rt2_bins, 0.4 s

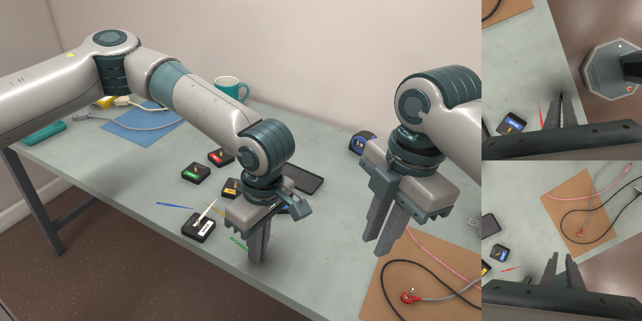R 527 -328 122, 0 0 -100, -61 -79 0, 20. L 472 -139 12, 0 0 -100, -98 20 0, 6. Camera 110 -318 563, 67 41 -62, 53 -85 1

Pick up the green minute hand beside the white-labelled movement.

0 128 128 128 128 128 128 216 131 141 128 128 128 130 239
